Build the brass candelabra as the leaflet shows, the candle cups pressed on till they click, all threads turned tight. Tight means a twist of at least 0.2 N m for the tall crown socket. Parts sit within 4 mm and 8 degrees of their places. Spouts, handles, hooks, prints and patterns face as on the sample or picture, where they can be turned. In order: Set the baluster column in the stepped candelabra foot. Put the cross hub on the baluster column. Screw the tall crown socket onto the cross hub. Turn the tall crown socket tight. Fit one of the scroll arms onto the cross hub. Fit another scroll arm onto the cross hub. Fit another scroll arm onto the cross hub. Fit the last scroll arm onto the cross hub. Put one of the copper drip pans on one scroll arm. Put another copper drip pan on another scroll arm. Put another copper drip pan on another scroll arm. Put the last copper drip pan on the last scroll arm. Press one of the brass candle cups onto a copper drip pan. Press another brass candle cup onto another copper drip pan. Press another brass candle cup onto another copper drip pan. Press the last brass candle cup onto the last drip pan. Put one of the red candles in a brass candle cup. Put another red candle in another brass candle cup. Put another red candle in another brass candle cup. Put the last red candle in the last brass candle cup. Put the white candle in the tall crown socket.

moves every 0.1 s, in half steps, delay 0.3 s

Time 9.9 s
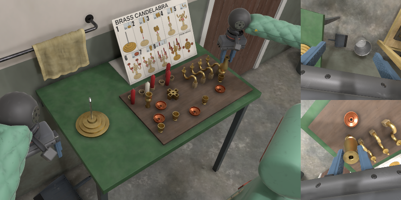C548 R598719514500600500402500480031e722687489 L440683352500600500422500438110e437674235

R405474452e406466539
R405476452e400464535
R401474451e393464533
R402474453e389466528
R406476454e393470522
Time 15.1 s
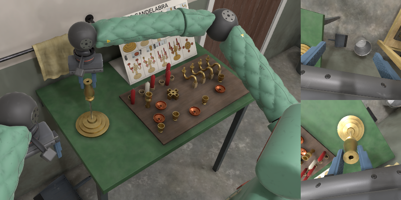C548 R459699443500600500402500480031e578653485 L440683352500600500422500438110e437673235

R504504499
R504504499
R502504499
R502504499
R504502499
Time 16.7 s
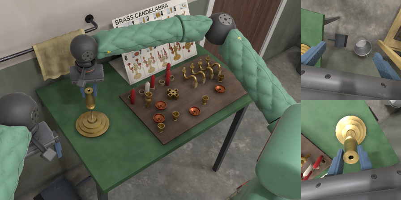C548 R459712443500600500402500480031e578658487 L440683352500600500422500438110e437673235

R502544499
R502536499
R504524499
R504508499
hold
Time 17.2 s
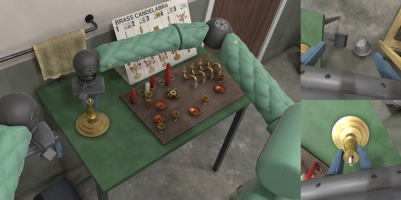C548 R459727443499600500402499480031e577665489 L440683352500600500422500438110e437673235

R502494499
hold
R503498501500500500510
R504496500500500500505
hold
R502496499
R502498499500500500508
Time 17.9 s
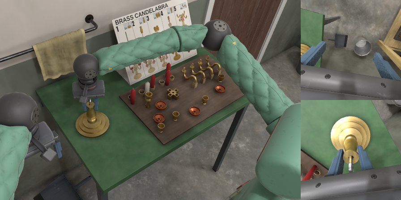C548 R459729443499600500402499480031e577667490 L440683352500600500422500438110e437673235

hold
hold
hold
R502492499
R502472499
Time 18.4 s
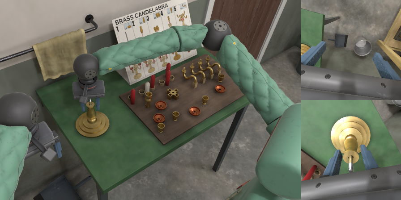C548 R459729443499600500402500480044e577667490 L440683352500600500422500438110e437673235

R504446499
R504422500e494464485
R508410504
R528422511500496500500
R551452524500490500532
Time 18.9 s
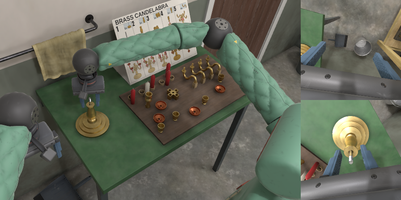C548 R459724443500600500402500480044e577665489 L440683352500600500422500438110e437673235

R574486539500486500500
R588508548500482500500
R595522550500480500500e581524545
R596524548500480500500e584524542
R596524546499480498500e582528538
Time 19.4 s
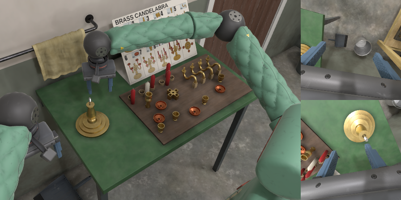C548 R468709448499600501403499474063e588658493 L440683352500600500422500438110e437673235

R594526546499480498500e583532535
R595526548499482498500e586532532
R597526549499482498500e590532529
R596526548500480500500e587532523
R595526548500480500500e590534520
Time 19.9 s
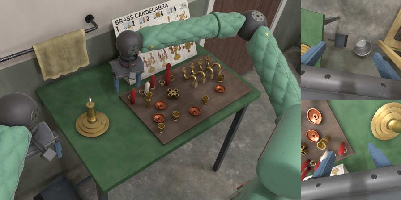C548 R496717463499600500411499455076e613663504 L440683351500600500422500438110e437674234

R597526549499480498500e591534515
R596526548499480498500e591534511
R594532546500482500500e592534507
R589540544500482500500e589536503
R578550539500482500500
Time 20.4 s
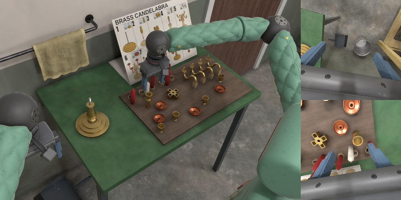C548 R521725476500600500420500439076e640671510 L440683352500600500422500438110e437674234

R566558533499484498500
R545558524499490498500
R526546512502494499500
R510526503
R504506500500500500500
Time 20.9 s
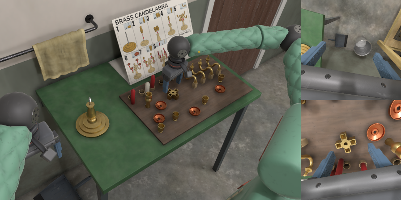C548 R541738487500600499431499428076e664681511 L440683352500600500422500438110e437674234

hold
hold
R502512499
R502528499e492510503
R502534499
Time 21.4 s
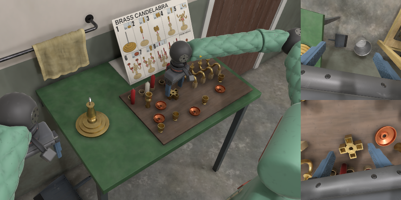C548 R543743488500600500432500427076e668685511 L440683352500600500422500438110e437674234

R503530501
R502516499
R502504499
hold
R502498499501498502476
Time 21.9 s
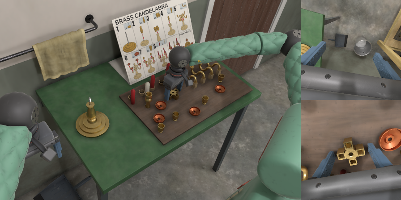C548 R543751488500600500432500427076e667687511 L440683352500600500422500438110e437674234

hold
R503498501500500500500
hold
hold
hold
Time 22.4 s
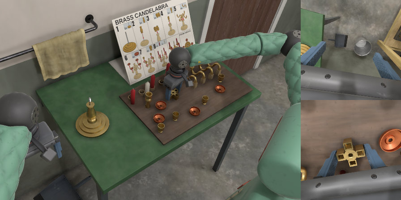C548 R543751488500600500433500426057e667687511 L440683352500600500422500438110e437674234

R499474498
R493448494
R475428486500498500500
R456416478500496500500e443458502
R440418471500494500500e426456502
R430422466500494500500e417460501
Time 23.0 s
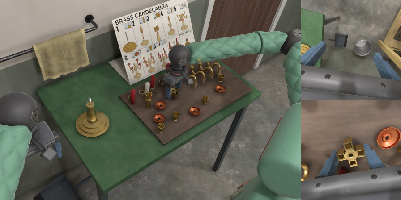C548 R542746487500600500433500426057e667686511 L440683352500600500422500438110e437674234

R427432463500494500500e408466498
R422438461501494502500e404468495
R416450458501494502500e397474491
R414462457e395478488
R409466455500494500500e389482483
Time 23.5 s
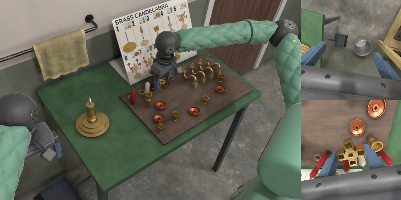C548 R526726480500600500436500423057e648675511 L440683352500600500422500438110e437674234

R409468455500494500500e390484479
R409470457501494502500e395488477
R407470456501494502500e393486471
R411470456501494502500e396490468
R411470456501494502500e397492463
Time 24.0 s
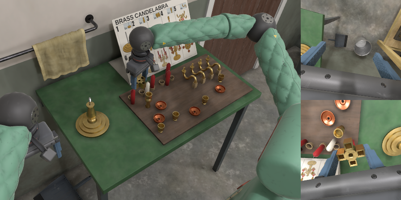C548 R504717469501600500440500420057e622667507 L440683352500600500422500438110e437674235

R409468457501494502500e397490457
R409470455500494500500e397490453
R414476457500496500500e403492451
R422484463501496502500
R448504474
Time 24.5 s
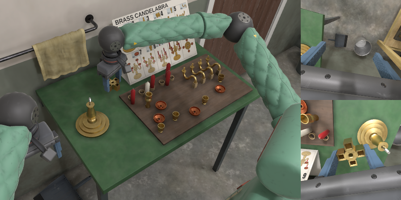C548 R476709456500600500445500417057e596663498 L440683352500600500422500438110e437673235

R471520485501498502500
R492516495
R499504498
hold
hold
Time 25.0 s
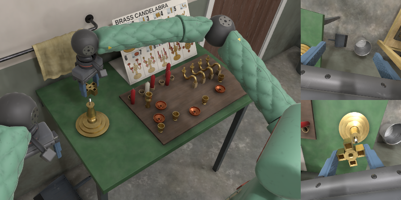C548 R459709448500600500447500415057e579662489 L440683352500600500422500438110e437673235

hold
R502496495
R505496492
R505496490
R505496490
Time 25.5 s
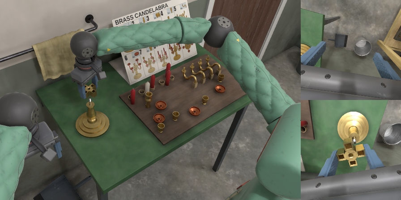C548 R458710447500600500448500415057e578663489 L440683351500600500422500438110e437673235

R504496488
R504496488
R505498490
R504502494
R503504497
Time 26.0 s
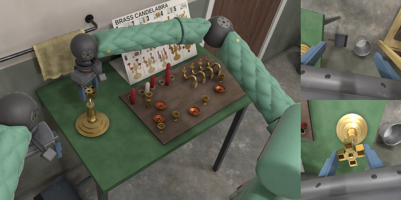C548 R458710445500600500448500415057e577663489 L440683352500600500422500438110e437673235

R504506499
R502506499
R503506501
R502506499
R504506499
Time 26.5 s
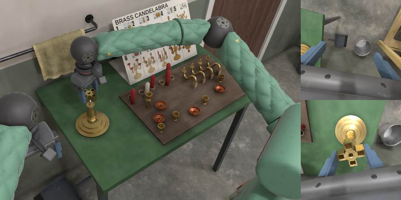C548 R459712443500600500448500415057e577663489 L440683352500600500422500438110e437673235

R504506499
R503506501
R503506501
R504504499
R504504499
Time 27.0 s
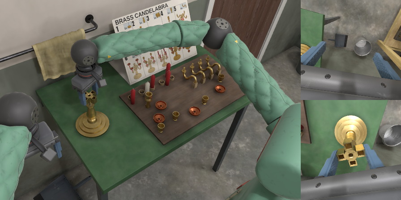C548 R458715443500600500448500415057e577665489 L440683352500600500422500438110e437673235

R504508499
R502508499
R502506499
R504506499
R504506499
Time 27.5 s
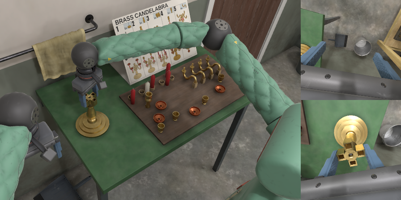C548 R459718443500600500448500415057e577667490 L440683352500600500422500438110e437673235

R503506501
R503506501
hold
hold
hold
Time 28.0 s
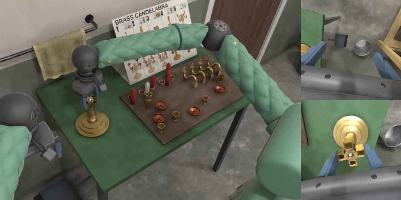C548 R459721443500600500448500415057e577668490 L440683352500600500422500438110e437673235

R502498499500498500510
R502496499500498500505
R504496499500500500500
hold
hold
hold
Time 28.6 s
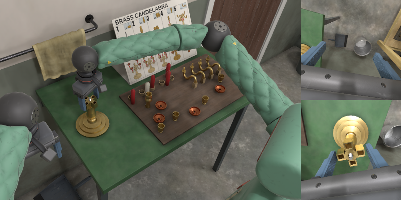C548 R458721443500600500448500414067e577669490 L440683352500600500422500438110e437673235

R502498499500500500508
hold
hold
hold
R503482501
R503458501
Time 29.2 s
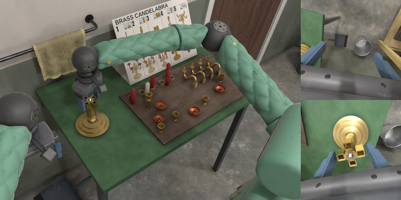C548 R458722443500600500448500415070e576669490 L440683352500600500422500438110e437673235

R512442504e502476493
R529436509500496500500e515474501
R553452521500492500476e536486517
R577486535498488501500e560506535
R593514544498486501500
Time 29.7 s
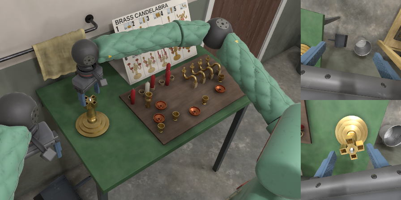C548 R460713444500600500448500414070e578665489 L440683352500600500422500438110e437673235

R598524545500484500500
R598526545499484498500
R598528545499484498500e584528537
R598528545500486500500e586524532
R598526545500486500500
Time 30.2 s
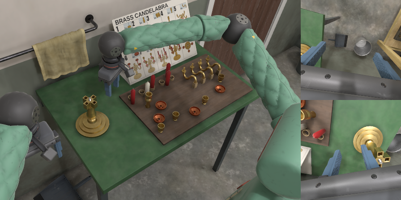C548 R479712453499600500458500409046e597665499 L440683352500600500422500438110e437673235

R597530543499484498500
R592536541499486498500
R572540533500490500500
R544540520500492500500e535524508
R521532509
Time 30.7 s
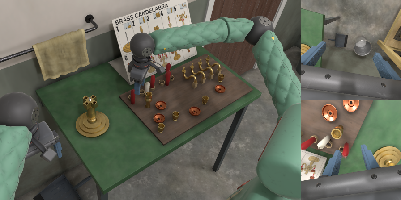C548 R507722466500600500473500404046e624672509 L440683352500600500422500438110e437674234

R507516502
hold
hold
hold
R504512500
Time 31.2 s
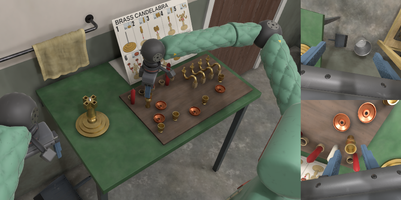C548 R515730470500600500478500403046e635678511 L440683351500600500422500438110e437674234

R504528499
R502536499
R502532499
R502518499
hold
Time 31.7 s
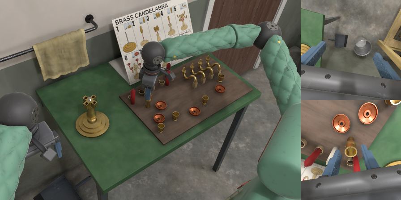C548 R515734470500600500478500403046e635679512 L440683352500600500422500438110e437674235

hold
R502496499500500500478
hold
hold
R504498500
hold
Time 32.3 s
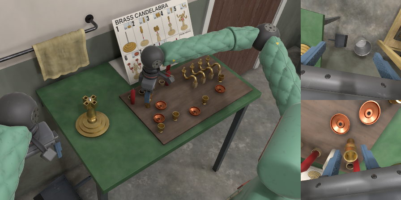C548 R515738470500600500478500403046e635682512 L440683352500600500422500438110e437674234

hold
hold
R497472497
R487446494
R464428483503498501500e451462488
R440424471501494502500e427456482
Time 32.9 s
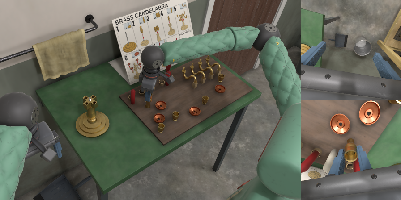C548 R515738470500600499478499403028e635682512 L440683352500600500422500438110e437674234

R425424464500494500500
R416430463500494500500
R416434463500492500500
R418436462501492502500
R418434462501494502500e404470461
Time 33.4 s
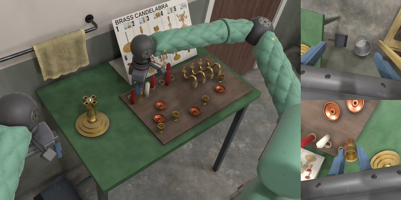C548 R503721465500600500480500402028e621672508 L440683351500600500422500438110e437674234

R415432459501494502500e402468455
R415436459500492500500e403472451
R415440461500492500500e403474446
R414446464501494502500
R423464465501494502500
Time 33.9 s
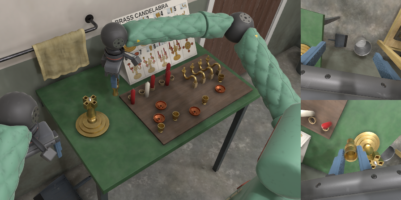C548 R482706456501600500486500401028e597663499 L440683352500600500422500438110e437673235

R443494474
R466516483501498502500
R487516494
hold
R504496500
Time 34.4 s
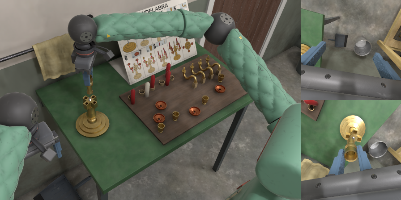C548 R458695445501600500493500400028e576658486 L440683351500600500422500438110e437673235

hold
R504496499
R508496497
R512496498
R514496497499500498500
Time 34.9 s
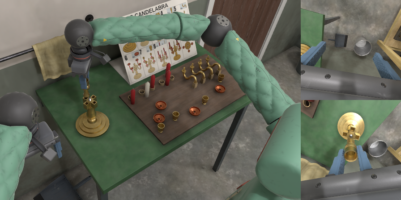C548 R456697444500600500493500400028e575659486 L440683352500600500422500438110e437673235

R513496495
R511500496
R509502497
R506504498
R504506499
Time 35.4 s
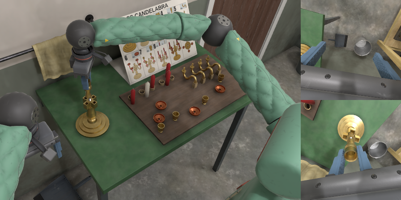C548 R458698444501600500493500400028e576659486 L440683352500600500422500438110e437673235

R504508500
R504506500
R504506499
R504504499
R504502499
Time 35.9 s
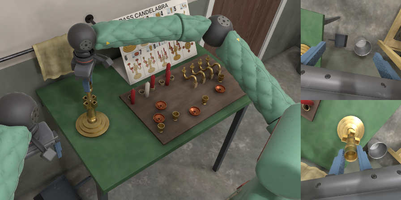C548 R459700443501600500493500400028e576661487 L440683352500600500422500438110e437673235

hold
hold
R504504499500544500500e491496493
R504504499500590500500
R504504499500612500500e496480489
R504504499500614500500
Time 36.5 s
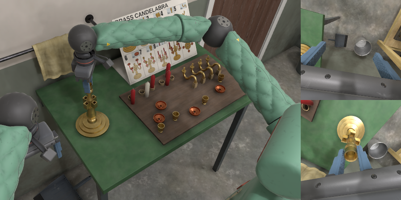C548 R459701443501600500490500401028e576661488 L440683352500600500422500438110e437673235

R504504499501612497500
R504504499501612497500e492474484
R504504499502612499500
R504504499502610499500
R504504499501612497500e490472480
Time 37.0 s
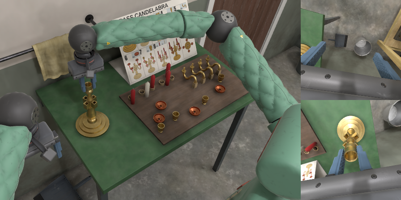C548 R459701443501600499410500456028e578655486 L440683352500600500422500438110e437673235

R504504499499612498500
R504504499499610498500
R504504499501610497500e491470476
R502504499501612497500
R502504499502614499500e490464472
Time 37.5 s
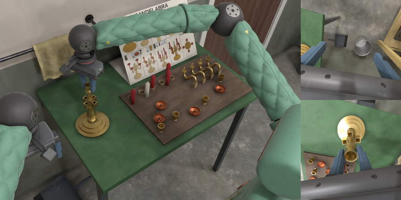C548 R459701443500600499416501554028e580645482 L440683351500600500422500438110e437673235

R502504499502610499500
R502504499502610499500e488466468
R502504499502612499500
R502504499502612499500e488462462
R502504499502612499500
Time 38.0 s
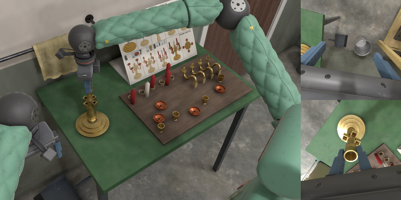C548 R459702443501600499492501600028e581634476 L440682352500600500422500438110e437673235

R502504499502612499500
R504504499501610497500e482464451
R504504499501612497500
R502504499501614497500
R504504499502614499500
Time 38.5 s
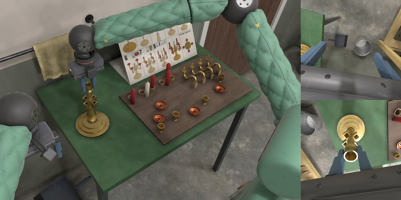C548 R459702443500600499587500550028e581622467 L440683352500600500422500438110e437673235

R504504499501612497500e473464438
R504504499501602497500
R504504499501566497500
R502504499502526499500
R504504499500506500500
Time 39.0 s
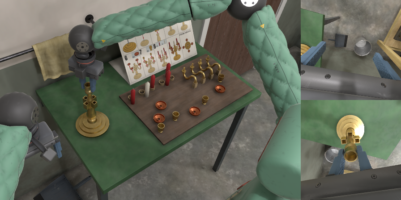C548 R459702443501600499588499452028e580609453 L440683352500600500422500438110e437673235

hold
R504506499500492500510
R504504499500454500500
R504502499498414501500
R502500499498394501500
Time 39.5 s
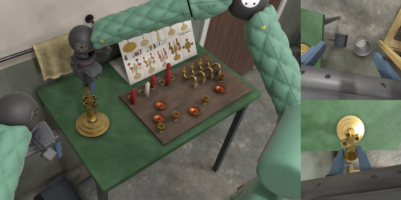C548 R459702443501600500577499436028e579605447 L440683352500600500422500438110e437673235

R503494501498392501500
R504492499498392501500e488554547
R504494499498390501500
R503496497501390502500
R503500501501390502500
